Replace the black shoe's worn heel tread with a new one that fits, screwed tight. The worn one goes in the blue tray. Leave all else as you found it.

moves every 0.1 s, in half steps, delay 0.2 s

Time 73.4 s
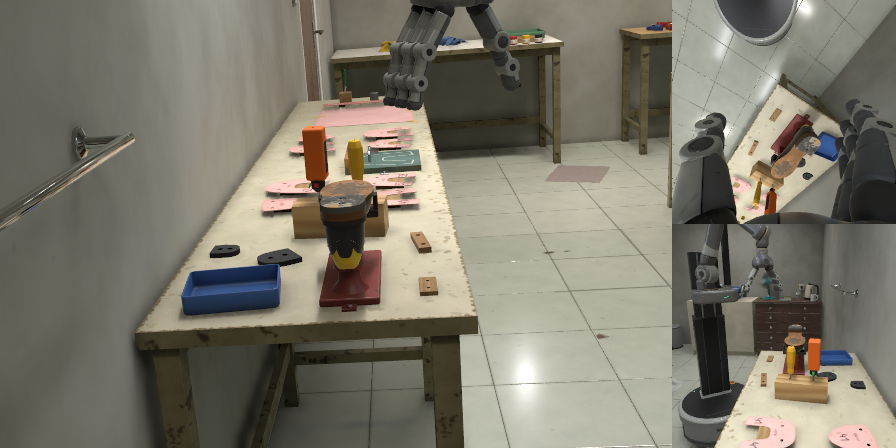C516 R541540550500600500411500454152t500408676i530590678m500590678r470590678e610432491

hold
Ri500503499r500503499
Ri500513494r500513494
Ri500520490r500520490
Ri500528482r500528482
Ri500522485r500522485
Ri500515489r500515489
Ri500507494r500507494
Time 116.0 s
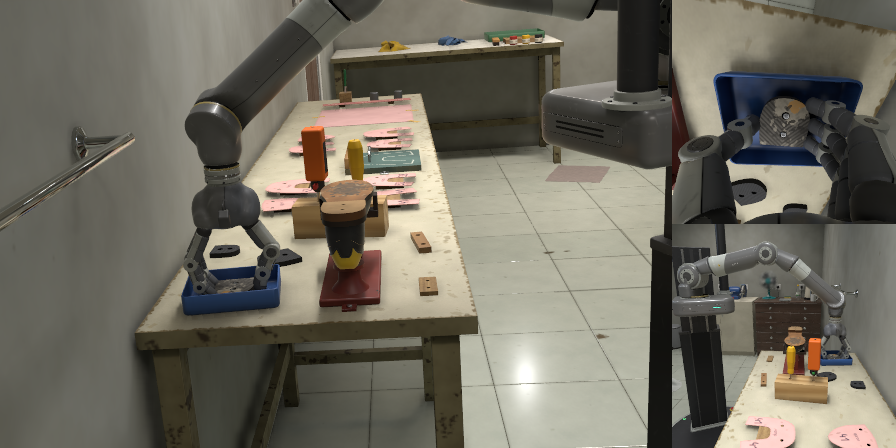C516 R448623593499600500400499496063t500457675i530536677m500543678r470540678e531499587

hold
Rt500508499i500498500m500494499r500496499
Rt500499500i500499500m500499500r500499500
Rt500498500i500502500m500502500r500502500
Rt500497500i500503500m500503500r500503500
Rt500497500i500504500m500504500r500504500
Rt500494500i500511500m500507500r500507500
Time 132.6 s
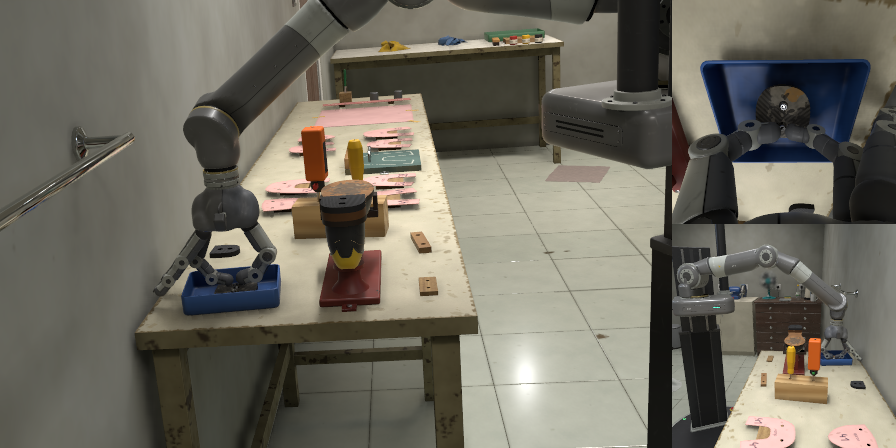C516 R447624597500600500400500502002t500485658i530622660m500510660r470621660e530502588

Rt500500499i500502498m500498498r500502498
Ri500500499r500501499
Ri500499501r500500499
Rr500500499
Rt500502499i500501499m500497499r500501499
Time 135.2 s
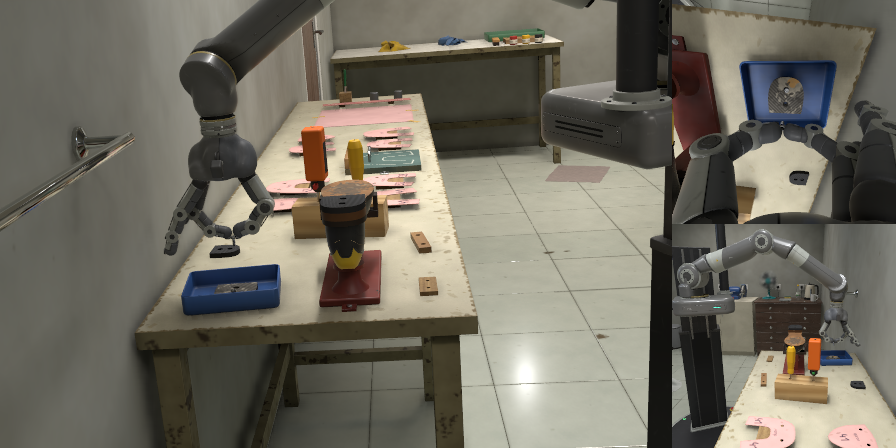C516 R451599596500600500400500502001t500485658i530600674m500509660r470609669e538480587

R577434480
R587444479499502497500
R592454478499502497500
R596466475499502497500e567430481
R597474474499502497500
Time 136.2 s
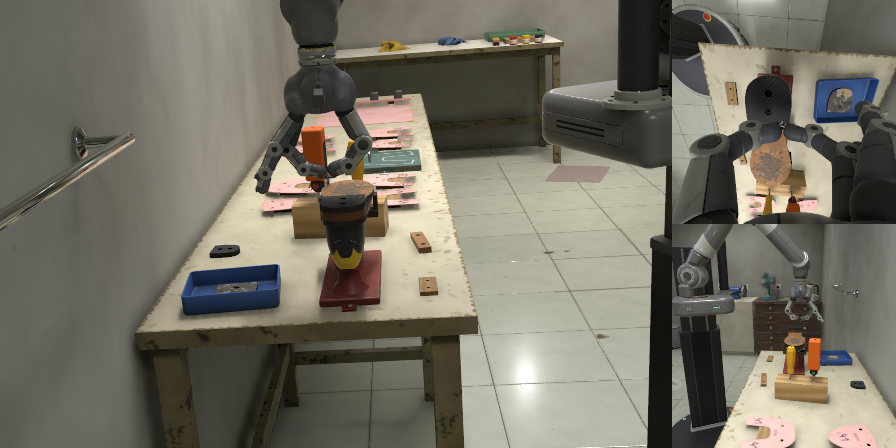C516 R495577585499600500400499505001t500485658i530600674m500509660r470609669e569443581

hold
hold
hold
R501502498
R502506497
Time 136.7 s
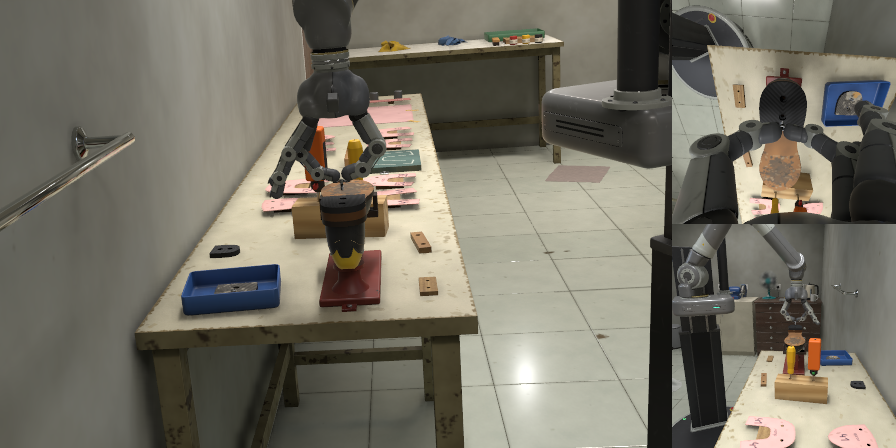C516 R497579584500600500400500505001t500485658i530600674m500509660r470609669e569443581

R500510496
R501512498
R500512500
R500512500
R500510500
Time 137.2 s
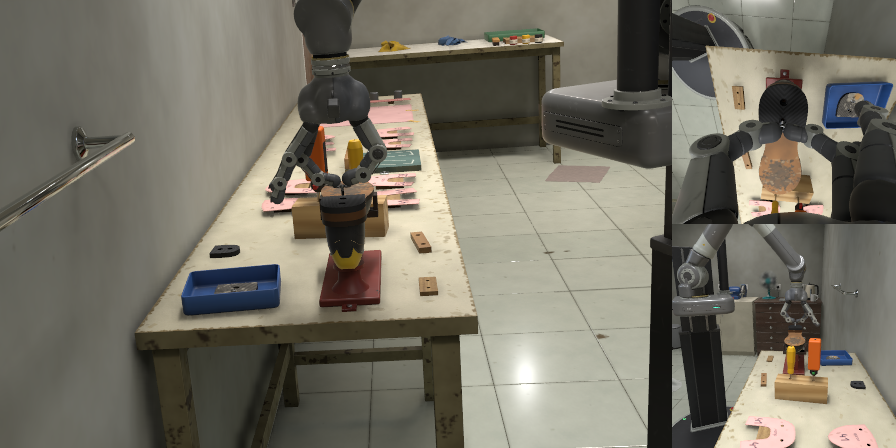C516 R497582583500600500400500505001t500485658i530600674m500509660r470609669e568444580

R501508503
R502506504
R501504503
R500504500
hold
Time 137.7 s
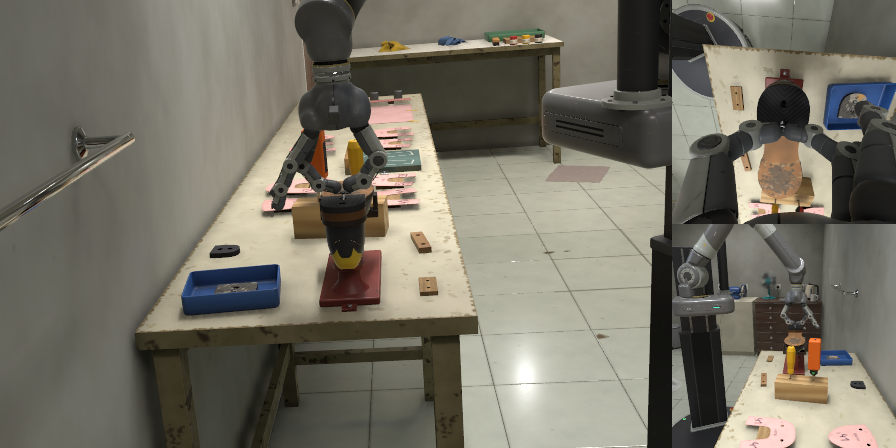C516 R497584584500600500400500505001t500485658i530600674m500509660r470609669e567445581

hold
hold
R500502500
R500504500
hold
hold
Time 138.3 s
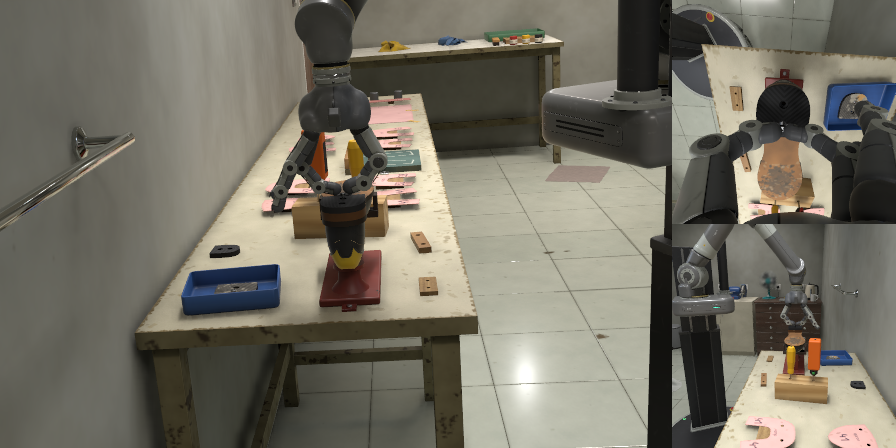C516 R497585584500600500400500505001t500485658i530600674m500509660r470609669e566445581

hold
Rt500502499m500497499r500501499
Rt500499500m500499500r500501500
Rt500498500m500502500
Rt500497500m500503500r500501499
Rt500495500i500503498m500507500r500503498
Rt500494500i500514492m500510500r500509494
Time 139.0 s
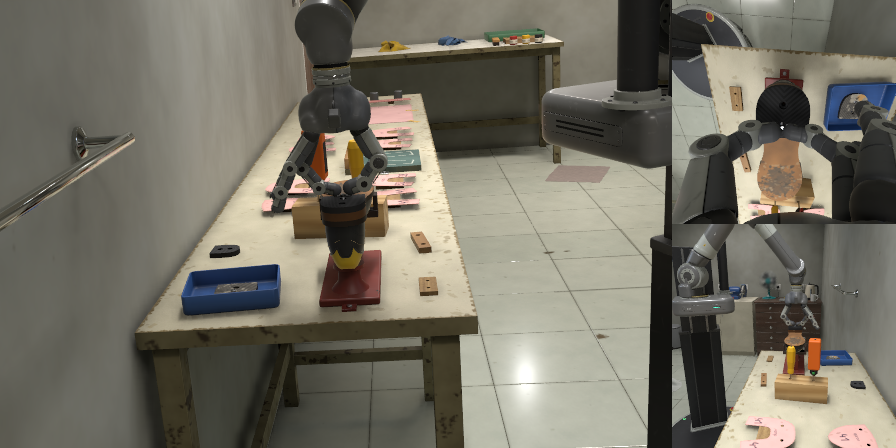C516 R497585584500600500400500505004t500484658i530600674m500510660r470609669e566445581

Ri500518489r500511491
Ri500518488r500510492
Ri500512491r500508493
Ri500507494
R502494501i500504496r500503497
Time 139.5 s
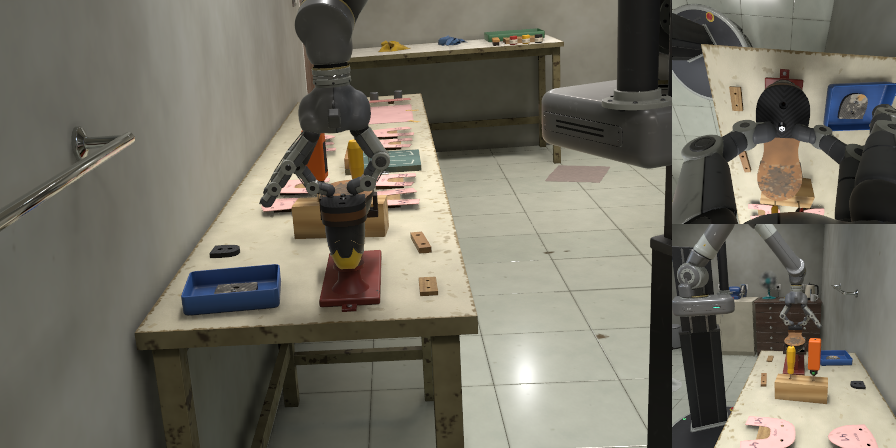C516 R497585584500600500400500505019t500478658i530620661m500520660r470621660e566445581

R502484501i500503497
R497474501i500504496
R490472501r500501499
R472476503
R446480506
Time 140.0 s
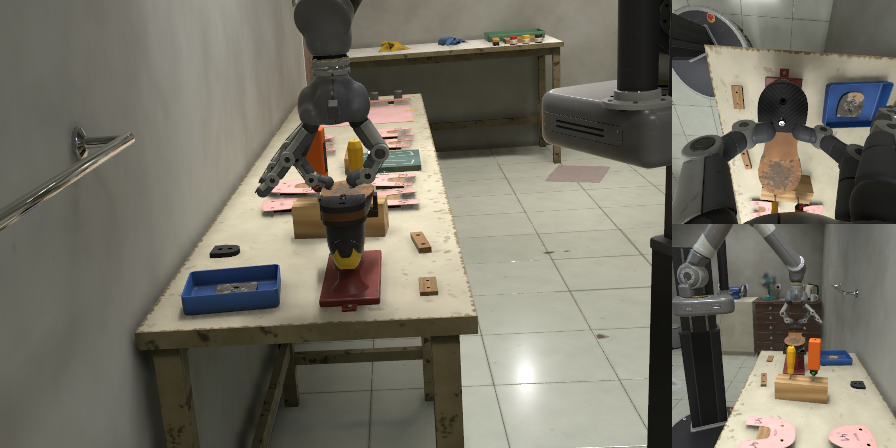C516 R495579584500600500400500505020t500477658i530621660m500520660r470624657e568444581

R424484509
R408488511
R408496511502498501500
R415506510
R424524509499498502500
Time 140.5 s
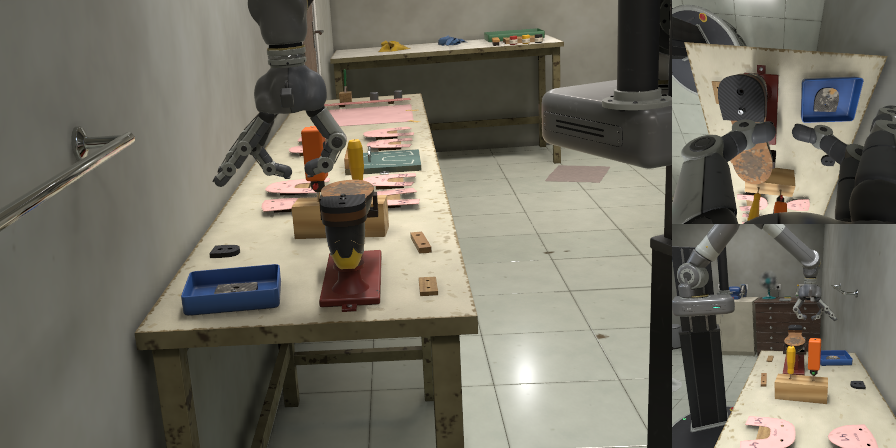C516 R473576587501600500400501504020t500477658i530621660m500520660r470625657e557453582

R430548510499498502500
R435570509501498503500
R445582505501498503500
R453588503501496503500
R459590505
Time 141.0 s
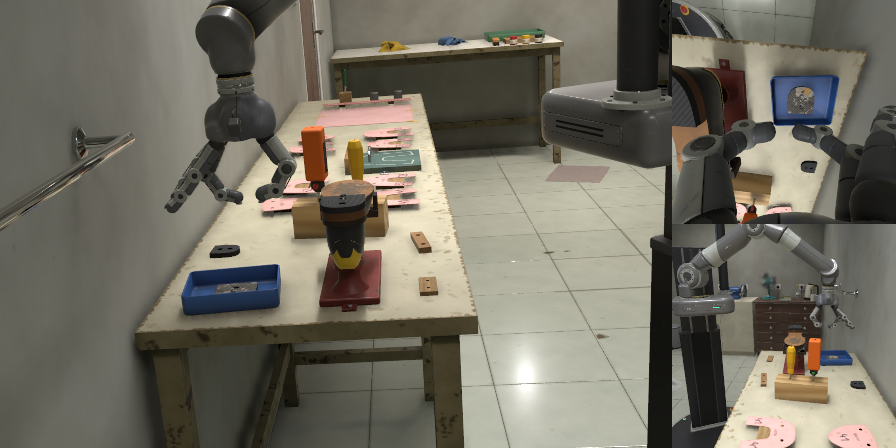C516 R456590589501600500400501503020t500477658i530621660m500520660r470625657e541473584

R466586505
R475574503
R483560501
R493548500
R500532500
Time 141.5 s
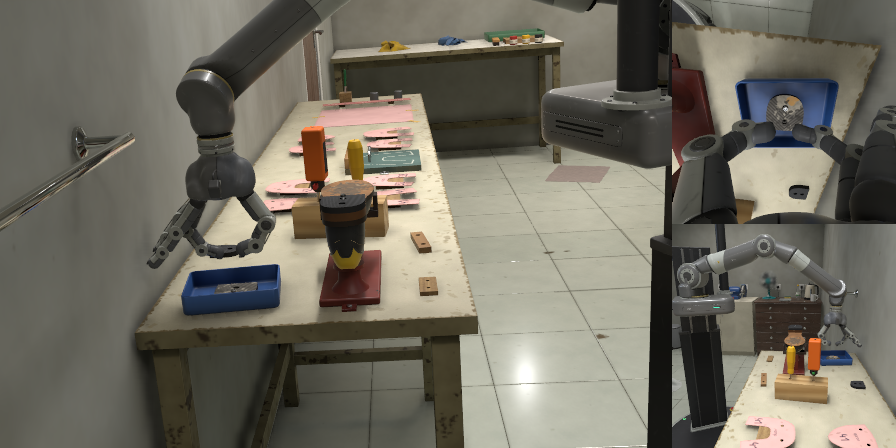C516 R447613590501600500400501502020t500477658i530621660m500520660r470625657e532493585

hold
R502502501
hold
hold
R501518498500498500500
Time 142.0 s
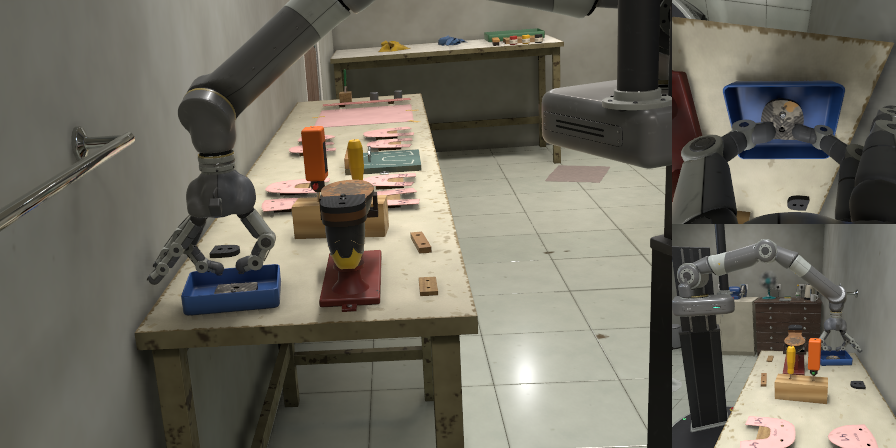C516 R447616590500600500400500502020t500477658i530621660m500520660r470625657e531495585

R501536498
R500540500
R498528499
R500514500
hold
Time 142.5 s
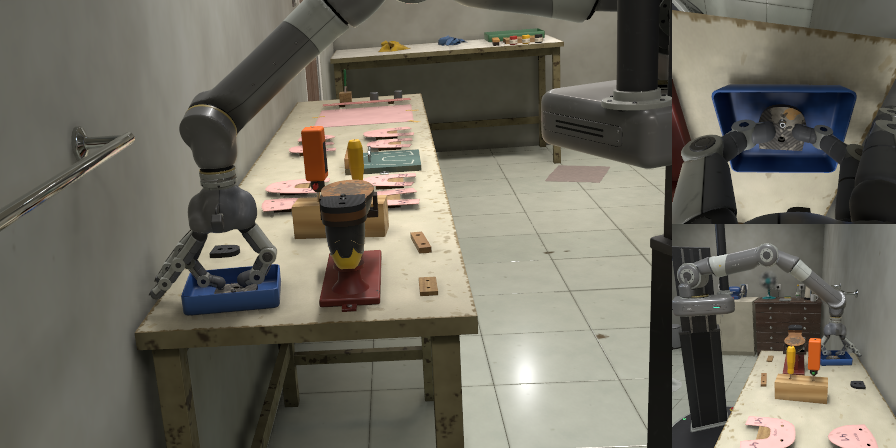C516 R447624590500600500400500501020t500477658i530621660m500520660r470625657e530501585

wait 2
Rt500505500i500503497m500494500
hold
Rt500505500
Rt500504500m500494500
Rt500503500m500494500
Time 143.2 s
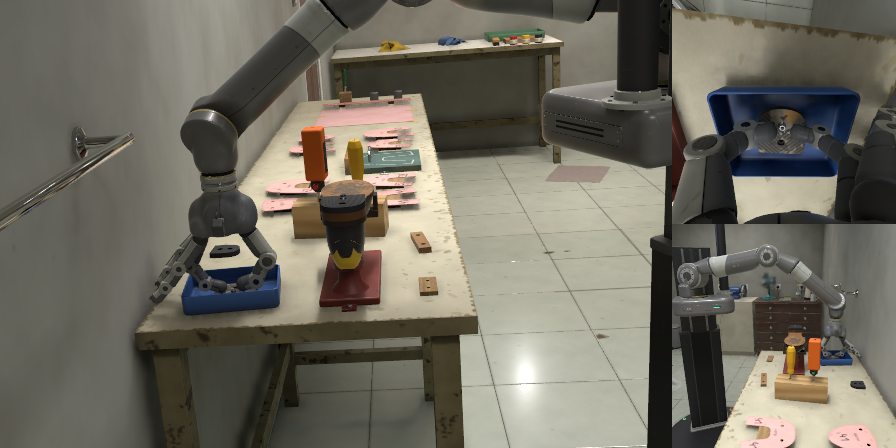C516 R447624590500600500400500501012t500481658i530621661m500516661r470625657e530501585

Rt500504500m500494500
Rt500504499m500495499
Rt500505499
Rt500501498i500503497m500497498r500498502
Ri500502499r500496504
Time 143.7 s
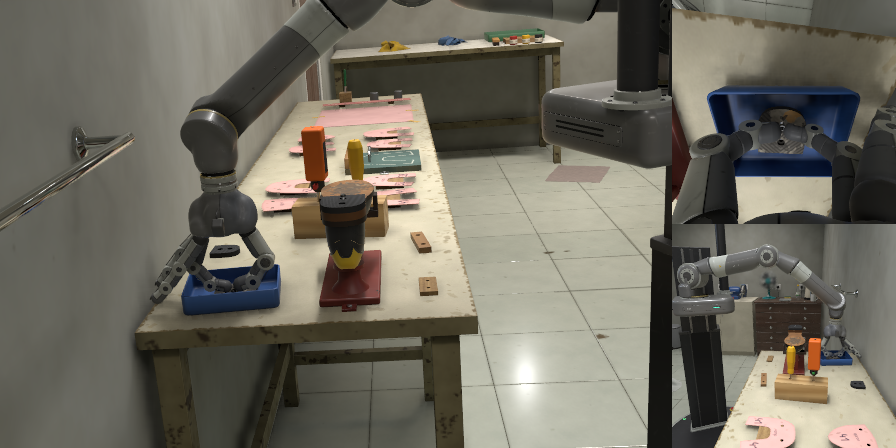C516 R447624590500600500400500501002t500485659i530620661m500510661r470625657e530501585

Ri500501499r500495504
Rt500501499i500500499r500494505
Ri500498502r500495504
R500494500t500503499i500494505m500495498r500494504
R500488500i500492506r500492506
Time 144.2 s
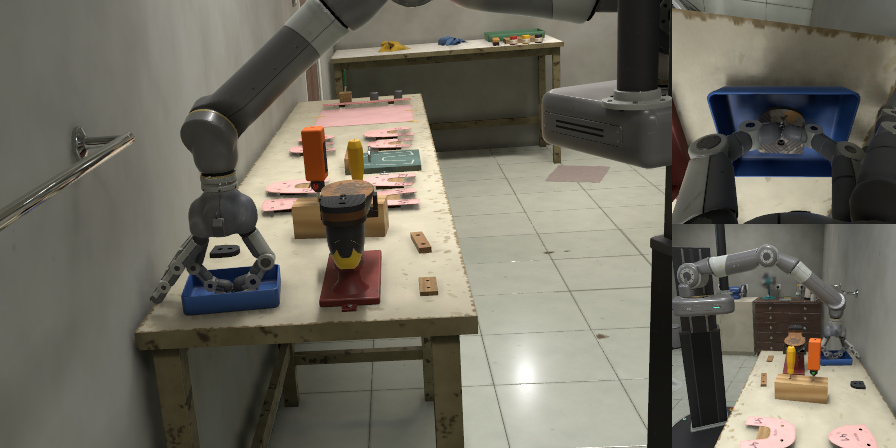C516 R447624590500600500400500501001t500484658i530620661m500509660r470618662e530501585

R500482500i500494504r500492505
R502480501t500504498i500498501r500492505
R500472500i500502499m500495497r500492505
R500460500r500493504e507474493
R501444498r500494504e510464492
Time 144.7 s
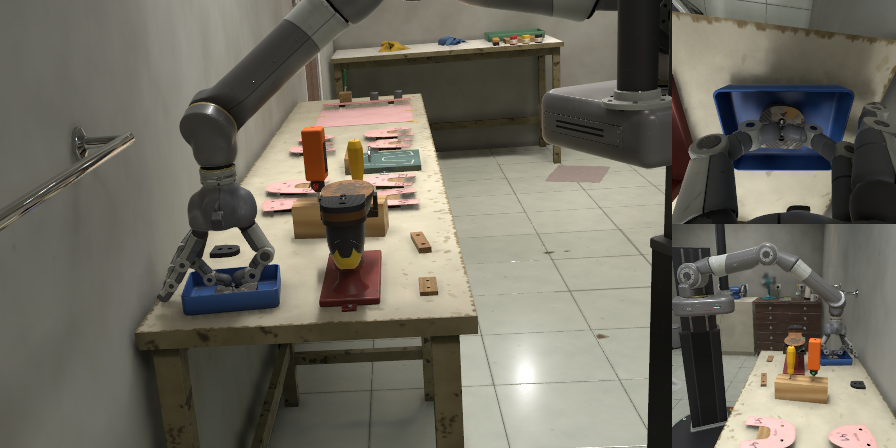C516 R447620590500600500400500501001t500484658i530608670m500509660r470608669e531498585

R501430498e514456497
R502422501e514456497
R501422503
R500432500
R500446500
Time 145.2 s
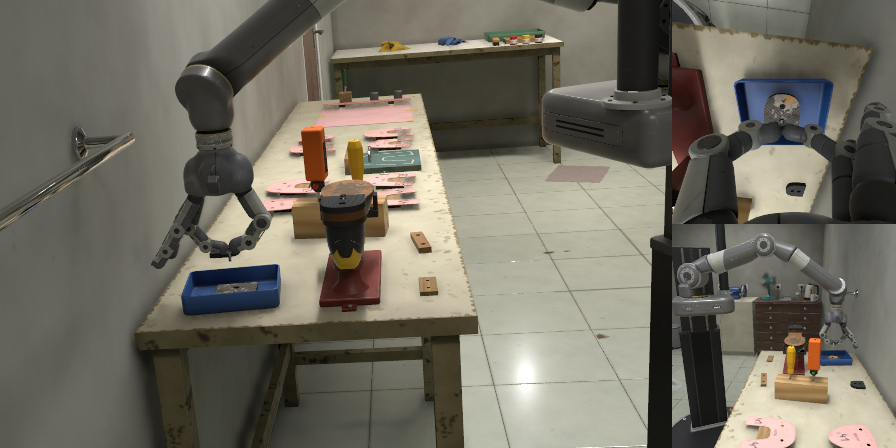C516 R447600590499600500400499501001t500484658i530610669m500509660r470601674e535486583

R500466500
hold
R500498500
hold
hold
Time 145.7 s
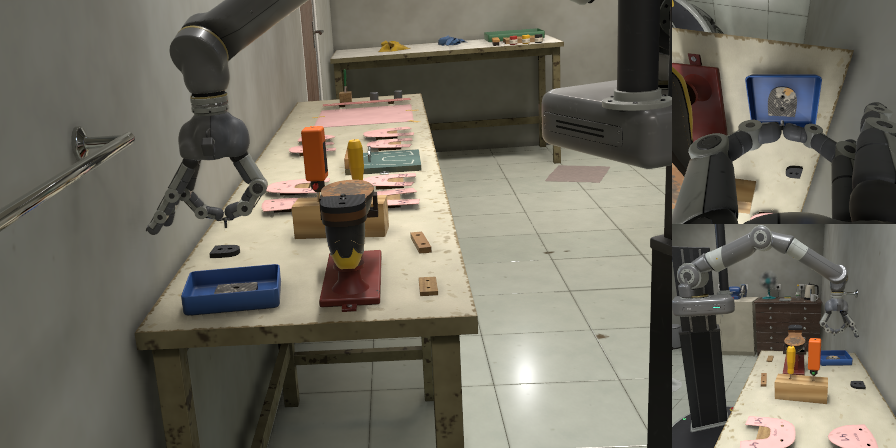C516 R447592590500600500400500501001t500484658i530610669m500509660r470601674e537482583

R515486498
R529472495
R547460489500502500500
R563456483
R575458479500502500500
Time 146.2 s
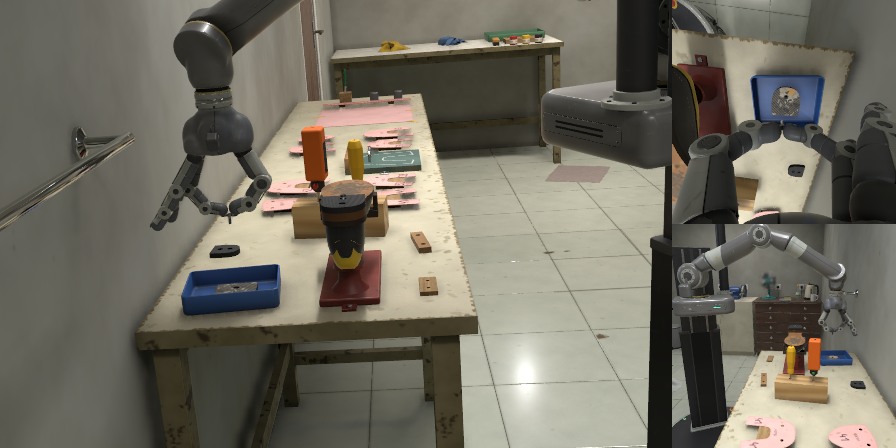C516 R452589589500600500400500501001t500484658i530610669m500509660r470601674e541473583

R583464477498504499500
R588472477
R590478477501502498500
R591484475501504498500
R589490476
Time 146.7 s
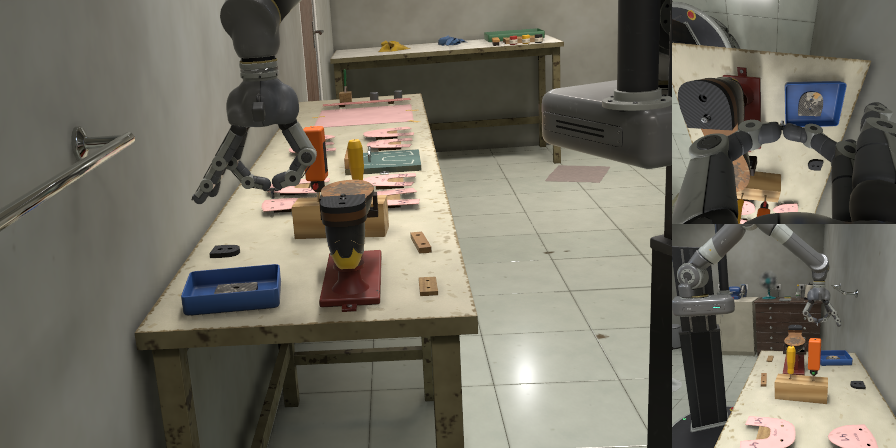C516 R476578582499600500400499504001t500484658i530610669m500509660r470601674e558453580

R578494481499502497500
R565498484499502497500
R541506488
R523514493
hold
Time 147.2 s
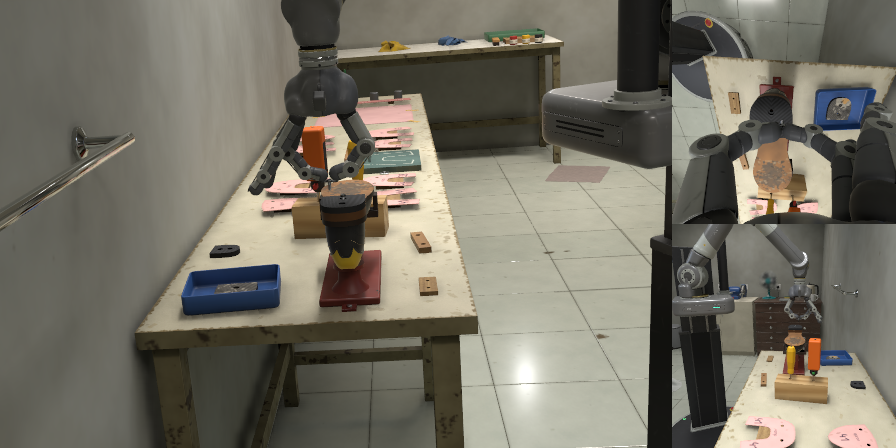C516 R495577577499600500400499506001t500484658i530610669m500509660r470601674e569443578

hold
hold
R500500500
hold
R501504498
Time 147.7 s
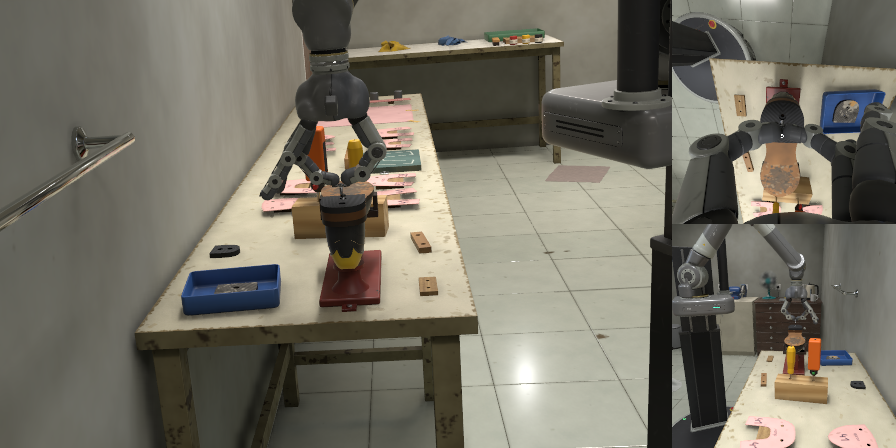C516 R496579577500600500400500506001t500484658i530610669m500509660r470601674e569443578

R502506497
R501510498
R500512500
R500512500
R502512501
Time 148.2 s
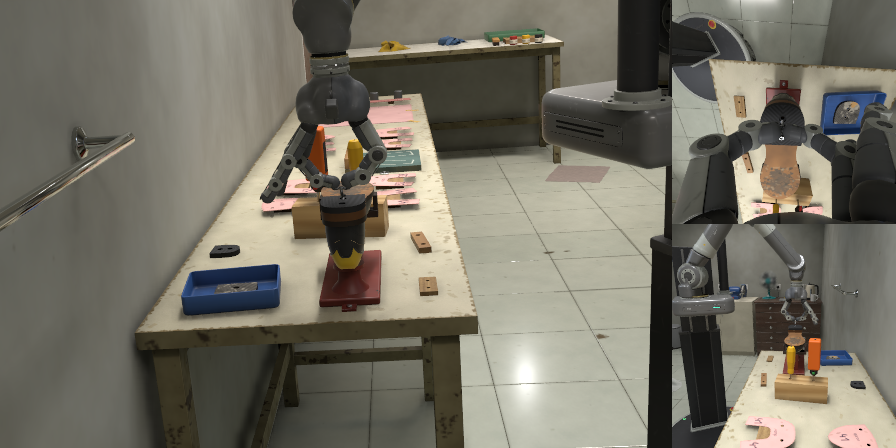C516 R496581576500600500400500506001t500484658i530610669m500509660r470601674e568444577

R502510501
R501506503
R501504503
R501504503
R502504501
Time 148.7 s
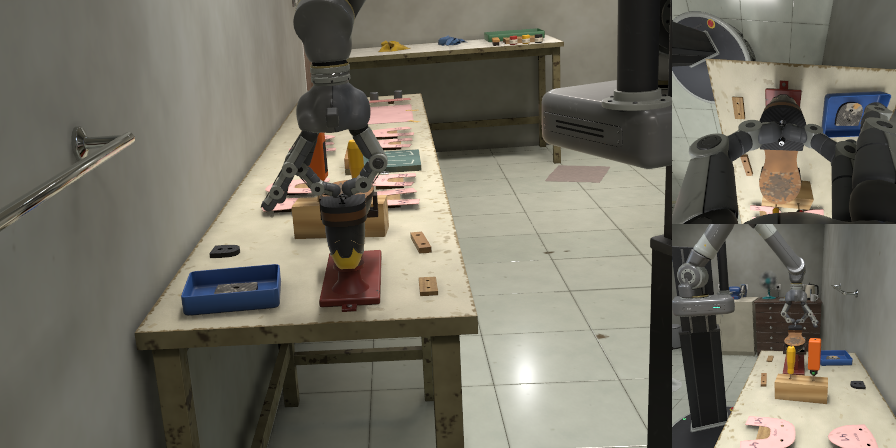C516 R496583577500600500400500506001t500484658i530610669m500509660r470601674e567445578

R500504500
hold
hold
hold
R500502500
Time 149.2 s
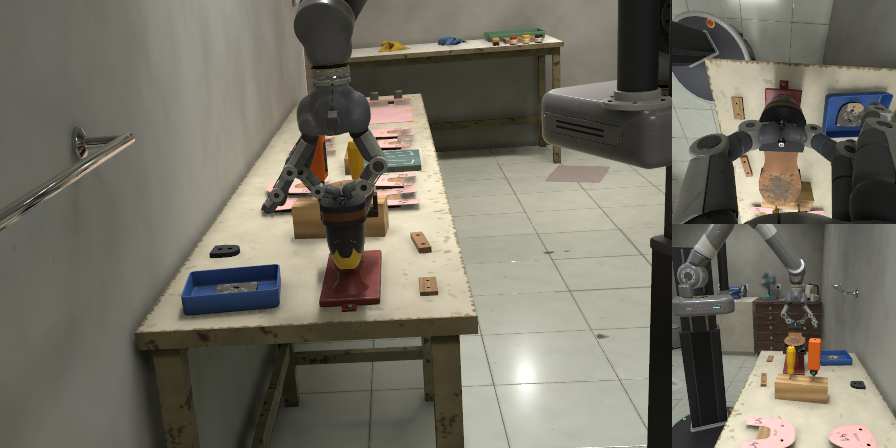C516 R496584577500600500400500506001t500484658i530610669m500509660r470601674e566445578

R501504498
hold
hold
Rt500503498i500501500m500496498r500499500
Rt500501499m500499499
Rt500499500m500501500r500501500
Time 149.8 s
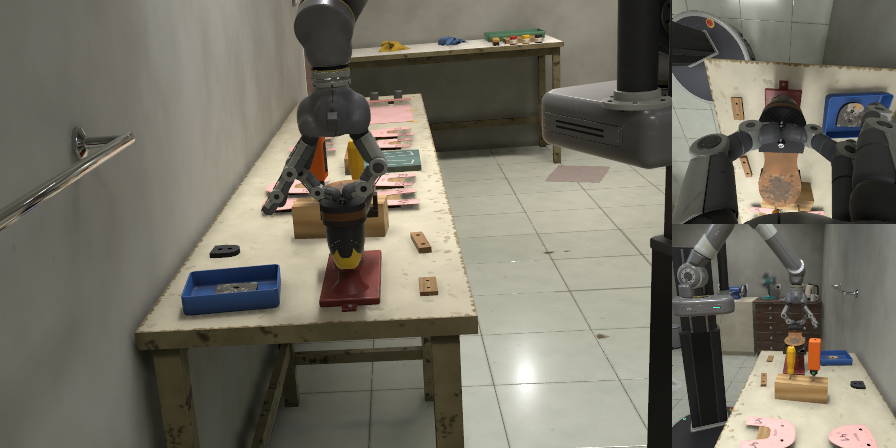C516 R496585577500600500400500506001t500485658i530610669m500509660r470601674e566446578

Rt500497500i500500501m500502500r500501500
R500500500t500496500i500500501m500504500
Rt500493500i500503498m500509500r500505497
Ri500508494m500509500r500514491
Ri500510492r500515490
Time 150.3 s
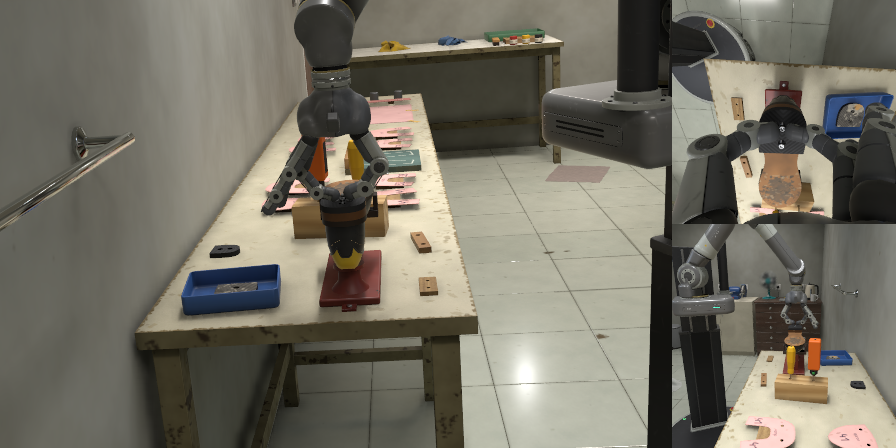C516 R496585577500600500400500506012t500480658i530612668m500515660r470603672e566446578

Rr500515489
Ri500505496r500511491
R500496500r500508493
R500484500r500505496
R502470501i500505496
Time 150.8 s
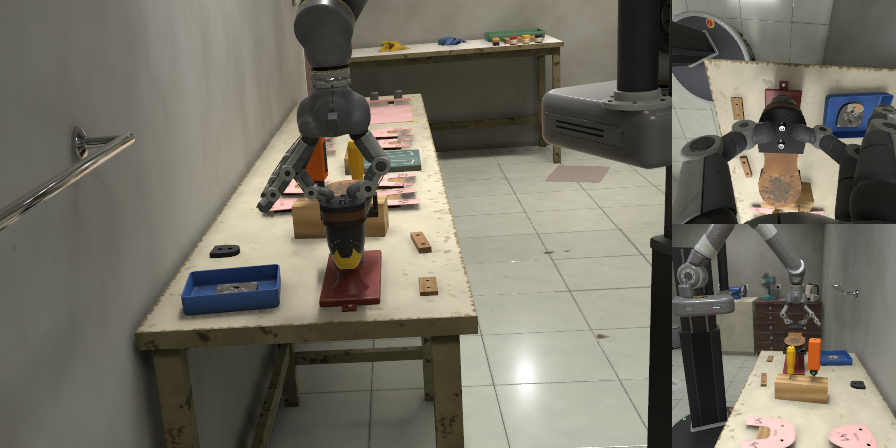C516 R496584577500600500400500506019t500477658i530620661m500520660r470623658e566446578

R502462501t500501500i500504496
R500466500
R500480500
hold
hold
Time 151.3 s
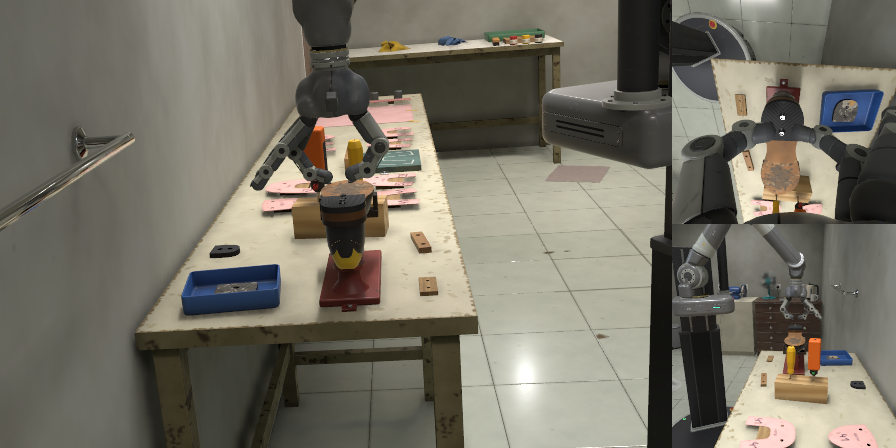C516 R496577577500600500400500506019t500478658i530624657m500520660r470624657e571442578

Rt500499500m500501500
Rt500492508m500508507
Rt500473519m500530518
Rt500447520m500548519
Rt500443512m500555511
Rt500453501m500538502
Rm500525497
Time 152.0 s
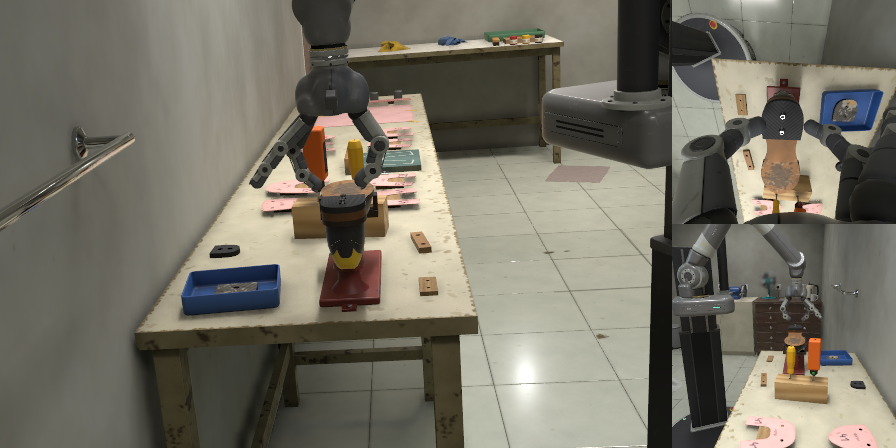C516 R496577577500600500400500506088t500445679i530624657m500556680r470624657e570442578

Rt500487496
Rt500495498
R500500504500502500500t500502499m500497499
R498496522500506500500t500511500m500489500
R494490543500514500500m500489500
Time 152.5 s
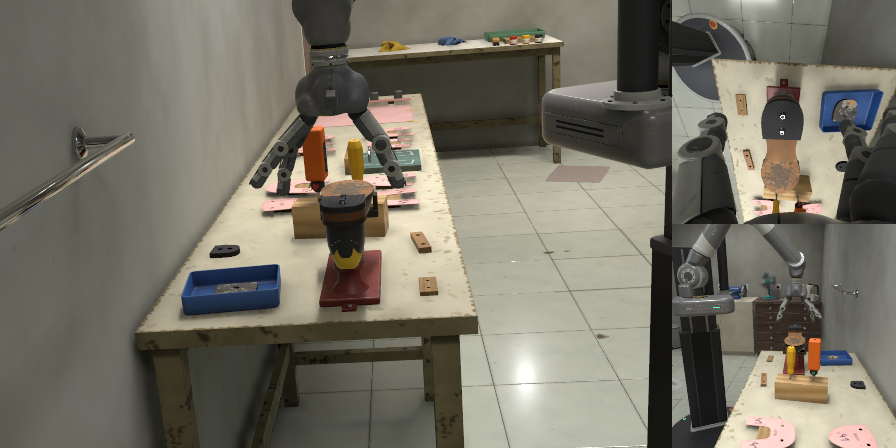C516 R496577577500600500400500506152t500409676i530624657m500589679r470624657e570442578

R491486567500524500500t500510499m500490499e501500513
R489484588500534500500t500508499m500490499e498502518
R488482599500540500500t500507499m500489499e497504524
R487480603500546500500t500506500m500488500e493506526
R489480604500550500500t500507500m500487500e491508525
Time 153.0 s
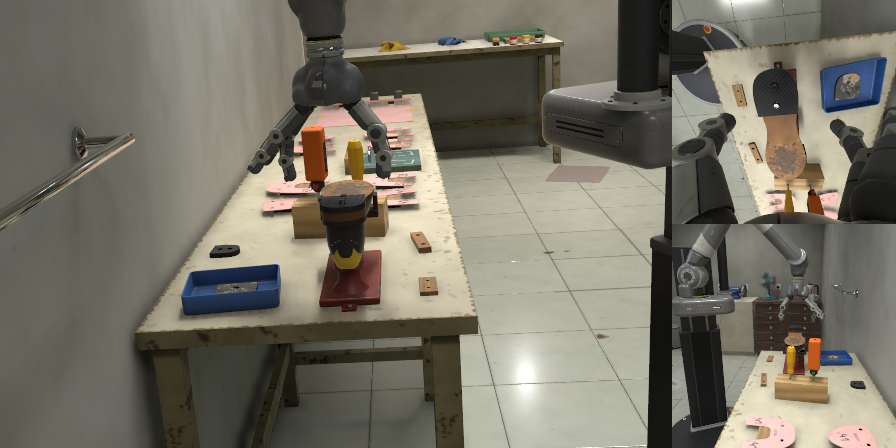C516 R494573597500600500405500532123t500424676i530624657m500570678r470624657e570443583

R487480603500552500500t500507500m500487500
R485482602502554501500t500508500m500488500
R486482605502556501500t500508499m500488500
R487480603502556501500t500509500m500488501
R487480603500556500500t500509500m500495500
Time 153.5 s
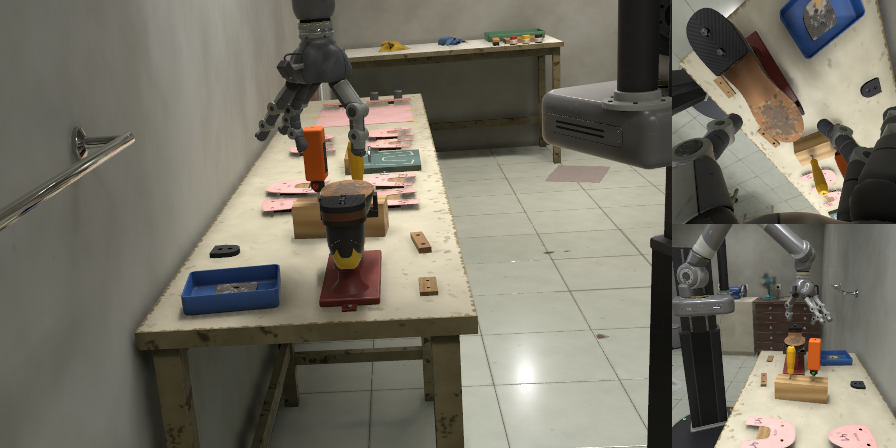C516 R490568626500600500433500575095t500434676i530624657m500552678r470624657e566447590

R487480603500556500500t500510500m500495500
R487480603502554501500t500510500m500496500
R487480603502552501500t500510500m500497500
R487480603502548501500t500511500m500498500
R486482600502544501500t500503500i500499501m500494499
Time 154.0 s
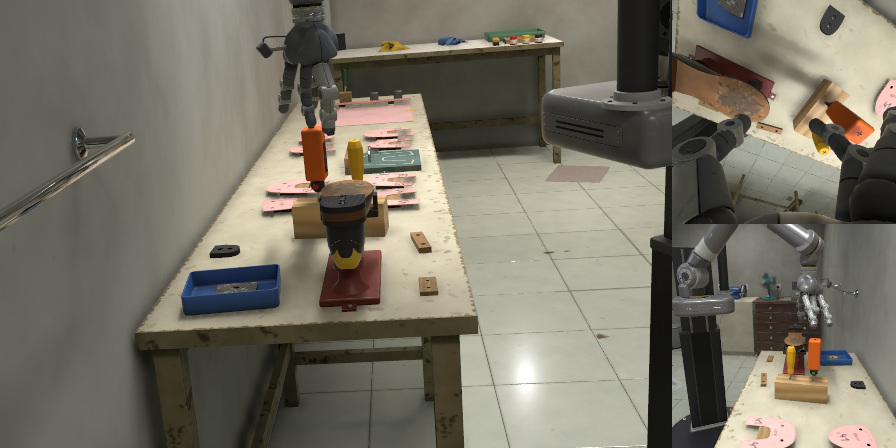C516 R487563651500600499476501597075t500445676i530624657m500544678r470624657e559455600

R487482596502540501500t500509499i500495505m500482497r500496504
R490486583502530501500t500501500i500501500m500499500r500500499
R493492564502522501500t500503500i500501499m500505501r500501499
R495508537502512501500t500501500
R498520515i500502498
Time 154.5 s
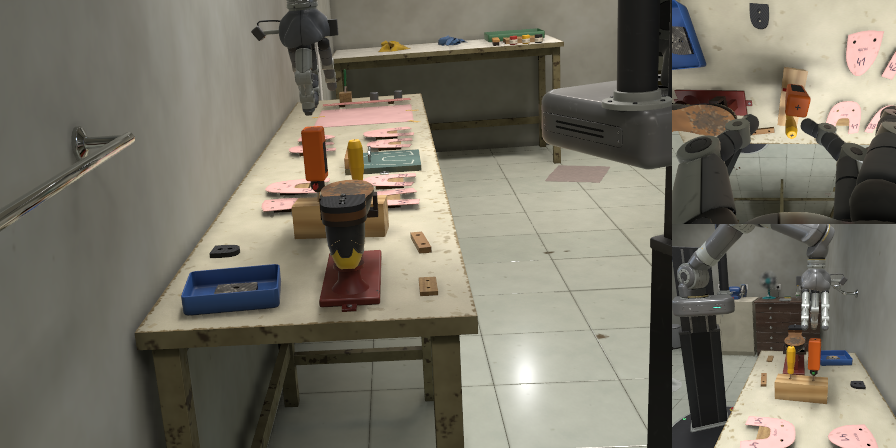C516 R484558679500600500515500599060t500454676i530623658m500537678r470623658e553467612

R501518503m500502500
Ri500504496
hold
hold
R499516497
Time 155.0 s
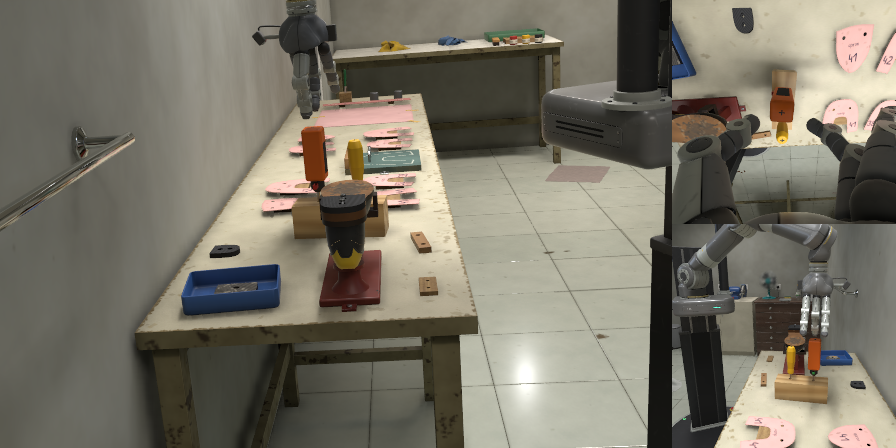C516 R483561681500600500517500599064t500455676i530622659m500542678r470625657e552469614

R499534497500502500500i500504496
R501554498502502501500
R501566498
R501576498e481526500
R501580503
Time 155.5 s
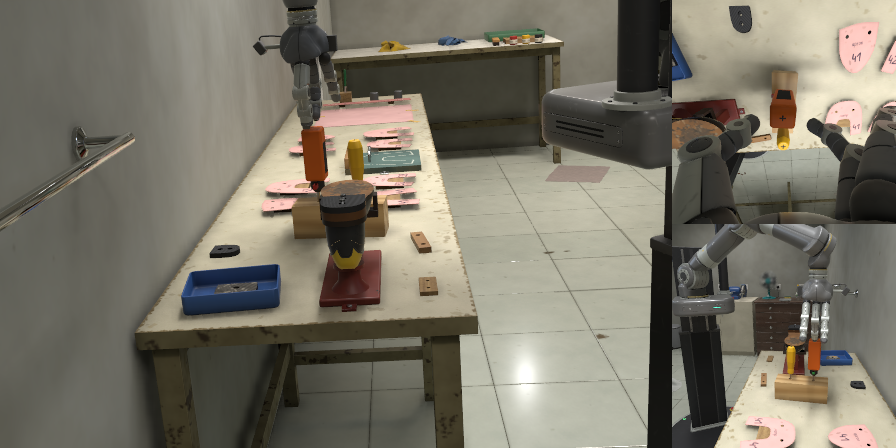C516 R483572680500600501517499598064t500455676i530622660m500542678r470625657e550472614

R502576501
R500562500
R500544500
R500532500
R502518501
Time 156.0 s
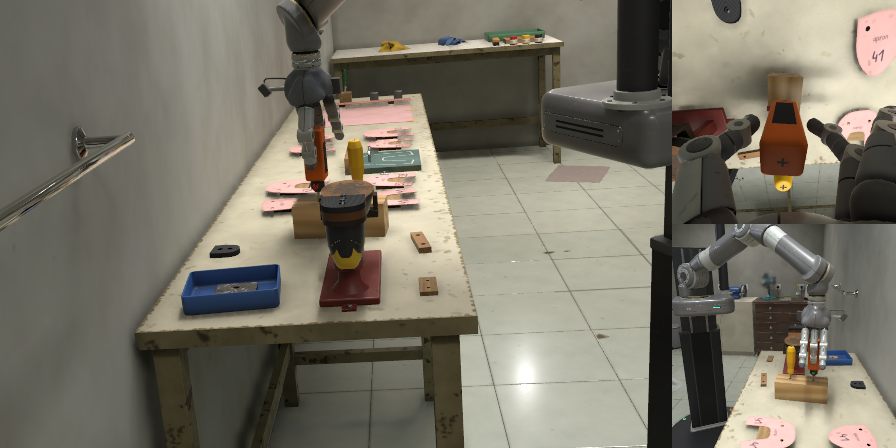C516 R483591680500600501517499598064t500455676i530622660m500542678r470625657e546480616

R502506501
hold
hold
Rt500508500i500503497m500492500
Rt500512500m500488500
Rt500512500m500488500
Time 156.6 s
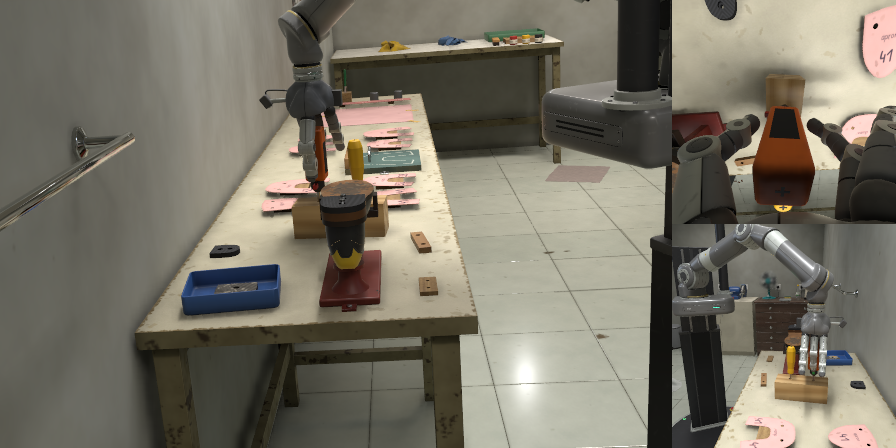C516 R483593680500600501518499598064t500455676i530622660m500542678r470625657e546481616

Rt500512500m500488500
Rt500511500m500495500
Rt500505500m500500499
Rt500507497i500502498m500485495r500497503
Rt500515495i500499501m500470489r500493506
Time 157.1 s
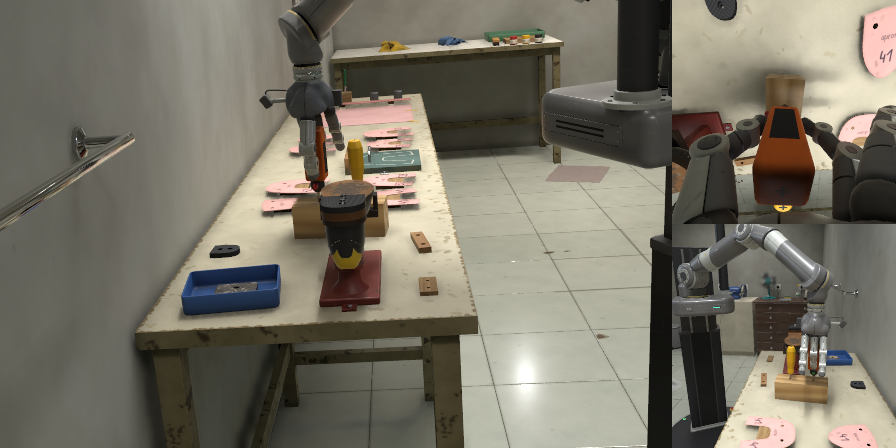C516 R483593680500600501518499598039t500469676i530621660m500531679r470625657e546480616

Rt500522491i500495504m500459482r500493506
Rt500523491i500493506m500462483r500492506
R500488500t500524491i500492506m500462484r500492506
R500466500i500493505r500492506
R501442498i500495503r500492505
